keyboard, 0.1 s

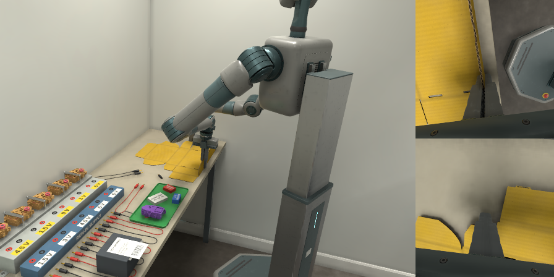R -48 827 1982, -14 98 14, 95 18 -27, 0. L 39 837 1672, 0 100 3, 96 0 -27, 3. Base. Camera 860, 3 38 93, 100 -7 0

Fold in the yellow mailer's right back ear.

R> a2 r5 s7 k1 L> w1 k1 x2
